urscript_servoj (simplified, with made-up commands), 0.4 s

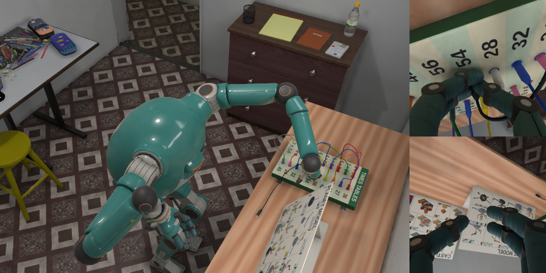R joints 14 90 70 118 111 -108 -81, 365 -398 1079, 46 21 -86, -49 87 -4, 22, tips 0 -20 145, 12 19 146, -12 19 146. L joints 130 50 -115 82 -85 90 -146, 575 270 811, -5 54 -84, -93 27 24, 0, tips 0 2 142, 12 -1 145, -12 -14 146. Torso joints 357. Base. Camera 709 -934 2193, -33 61 -72, 88 48 0
right: servoj([0.2373, 1.5633, 1.2280, 2.0645, 1.9371, -1.8838, -1.4115])
right: rq_move(210)
right: set_thumb([0.000, -0.020, 0.145])
right: set_index([0.012, 0.019, 0.146])
right: set_middle([-0.012, 0.019, 0.146])
left: servoj([2.2718, 0.8774, -2.0107, 1.4357, -1.4813, 1.5652, -2.5517])
left: rq_move(255)
left: set_thumb([0.000, 0.002, 0.142])
left: set_index([0.012, -0.001, 0.145])
left: set_middle([-0.012, -0.014, 0.146])
set_torso([0.357])
set_base([0.000, 0.000, 0.0000])

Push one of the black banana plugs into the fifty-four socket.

right: servoj([0.2387, 1.5648, 1.2306, 2.0629, 1.9386, -1.8859, -1.4108])
right: rq_move(209)
right: set_thumb([0.000, -0.020, 0.146])
right: set_middle([-0.012, 0.018, 0.146])
left: servoj([2.2765, 0.8816, -2.0097, 1.4416, -1.4776, 1.5686, -2.5529])
left: rq_move(253)
left: set_thumb([0.000, 0.013, 0.144])
left: set_index([0.012, -0.012, 0.146])
left: set_middle([-0.012, -0.014, 0.145])
set_base([0.000, 0.000, 0.0001])
